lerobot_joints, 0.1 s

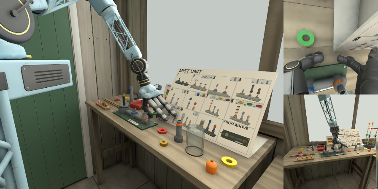R joints -5 56 -36 122 70 14 44, 527 -309 15, -2 -29 -96, -63 -74 24, 36, tips 0 -31 158, 30 122 159, 0 28 160, -30 125 157. Torso joints 545. Camera -216 -460 312, 93 28 -23, 28 -96 -1
{"j1.pos": -5.3, "j2.pos": 55.9, "j3.pos": -36.4, "j4.pos": 121.7, "j5.pos": 70.1, "j6.pos": 13.9, "j7.pos": 43.8, "grip.pos": 24, "thumb_x.pos": 0.0, "thumb_y.pos": -31.4, "thumb_z.pos": 158.0, "index_x.pos": 30.3, "index_y.pos": 122.0, "index_z.pos": 159.4, "middle_x.pos": 0.0, "middle_y.pos": 27.9, "middle_z.pos": 160.1, "ring_x.pos": -30.3, "ring_y.pos": 124.8, "ring_z.pos": 157.0, "t1.pos": 545.0}

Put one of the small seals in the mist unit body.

{"j1.pos": -4.2, "j2.pos": 56.2, "j3.pos": -36.0, "j4.pos": 121.8, "j5.pos": 70.6, "j6.pos": 13.0, "j7.pos": 42.5, "grip.pos": 23, "thumb_x.pos": 0.0, "thumb_y.pos": -28.9, "thumb_z.pos": 158.0, "index_x.pos": 30.3, "index_y.pos": 125.7, "index_z.pos": 155.7, "middle_x.pos": 0.0, "middle_y.pos": 28.0, "middle_z.pos": 160.0, "ring_x.pos": -30.3, "ring_y.pos": 125.1, "ring_z.pos": 156.8, "t1.pos": 545.0}
